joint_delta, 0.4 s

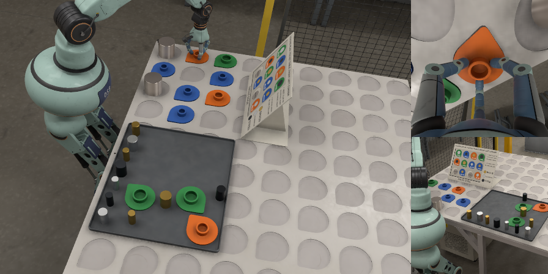R joints -44 54 84 -9 37 -60, 385 404 20, 0 0 -100, -35 94 0, 46, tips 0 -31 146, 26 16 146, -27 16 146. Torso joints 278. Base. Camera 596 -1284 1292, -5 67 -74, 98 16 7

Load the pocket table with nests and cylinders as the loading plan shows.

R502488510501501497508t500496500i504502500m497502500 B500500500
